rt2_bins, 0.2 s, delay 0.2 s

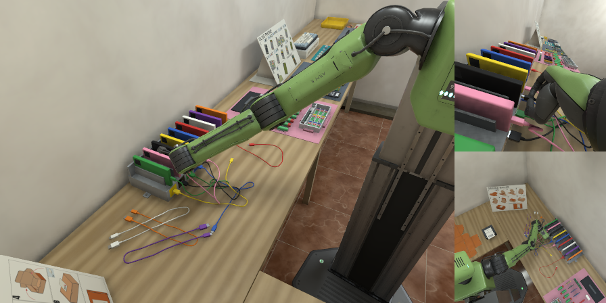R 259 -651 84, -13 -38 -92, -98 -9 17, 0, tips 17 36 107, 19 54 109, 7 46 62, -10 43 55. Base. Camera 804 -42 789, -60 -49 -63, -62 79 -2

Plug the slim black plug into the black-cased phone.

0 127 127 128 129 128 128 255 128 128 128 128 128 128 128 128 128 128 128 128 128 128 128
